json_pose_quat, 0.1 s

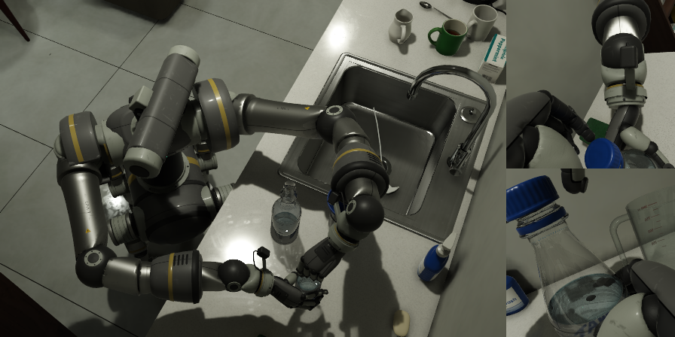R 722 266 1012, -23 86 -46, 97 26 1, 45, tips 13 12 105, 17 75 108, 4 65 106, -10 74 102, -23 75 92. L 724 251 1128, 0 0 -100, -26 97 0, 26, tips 12 -13 104, 13 -66 105, 6 -36 62, -8 -34 55, -18 -33 50. Camera 1069 -4 2229, -49 16 -86, 32 95 0
{"right": {"position": [0.722, 0.266, 1.012], "rotation": [0.410, -0.519, -0.680, -0.317], "gripper": 0.045, "thumb": [0.013, 0.012, 0.105], "index": [0.017, 0.075, 0.108], "middle": [0.004, 0.065, 0.106], "ring": [-0.010, 0.074, 0.102], "little": [-0.023, 0.075, 0.092]}, "left": {"position": [0.724, 0.251, 1.128], "rotation": [0.002, -0.131, 0.991, -0.001], "gripper": 0.026, "thumb": [0.012, -0.013, 0.104], "index": [0.013, -0.066, 0.105], "middle": [0.006, -0.036, 0.062], "ring": [-0.008, -0.034, 0.055], "little": [-0.018, -0.033, 0.050]}}

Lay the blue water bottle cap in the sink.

{"right": {"position": [0.722, 0.265, 1.009], "rotation": [0.408, -0.521, -0.681, -0.314], "gripper": 0.031, "thumb": [0.016, 0.058, 0.090], "index": [0.016, 0.055, 0.107], "middle": [0.004, 0.053, 0.103], "ring": [-0.010, 0.066, 0.101], "little": [-0.023, 0.076, 0.092]}, "left": {"position": [0.724, 0.250, 1.128], "gripper": 0.012, "thumb": [0.012, -0.024, 0.104], "index": [0.013, -0.056, 0.105]}}
